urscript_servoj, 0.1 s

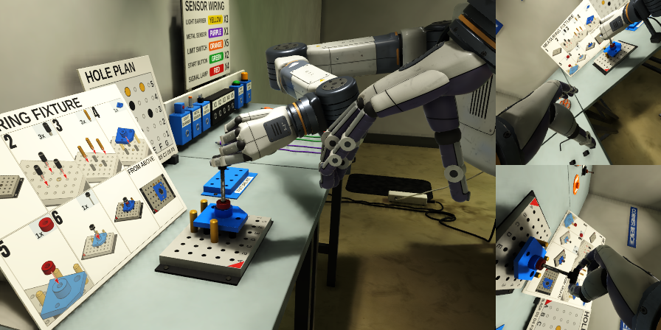R joints 82 18 -95 118 12 -98 25, 556 -22 160, 68 -57 -46, 65 76 1, 17, tips 15 24 124, 15 68 125, 7 45 62, -10 43 56, -22 41 51. L joints 45 101 -26 128 107 -63 4, 397 338 252, 0 0 -100, -87 50 0, 96, tips 15 12 123, 21 -106 124, 4 -106 125, -13 -107 122, -28 -104 102. Torso joints 679. Base. Camera 574 743 415, -7 -94 -33, -100 8 -1
servoj([1.4368, 0.3192, -1.6630, 2.0515, 0.2024, -1.7095, 0.4287]) # right
rq_move(209) # right
set_thumb([0.015, 0.024, 0.124]) # right
set_index([0.015, 0.068, 0.125]) # right
set_middle([0.007, 0.045, 0.062]) # right
set_ring([-0.010, 0.043, 0.056]) # right
set_little([-0.022, 0.041, 0.051]) # right
servoj([0.7897, 1.7693, -0.4506, 2.2387, 1.8609, -1.1034, 0.0675]) # left
rq_move(0) # left
set_thumb([0.015, 0.012, 0.123]) # left
set_index([0.021, -0.106, 0.124]) # left
set_middle([0.004, -0.106, 0.125]) # left
set_ring([-0.013, -0.107, 0.122]) # left
set_little([-0.028, -0.104, 0.102]) # left
set_torso([0.679])
set_base([0.000, 0.000, 0.0000])

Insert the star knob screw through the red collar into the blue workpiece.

servoj([1.4281, 0.3192, -1.6705, 2.0486, 0.1906, -1.7061, 0.4336]) # right
rq_move(248) # right
set_thumb([0.017, 0.043, 0.118]) # right
set_index([0.018, 0.050, 0.120]) # right
set_ring([-0.010, 0.044, 0.055]) # right
set_little([-0.021, 0.041, 0.052]) # right
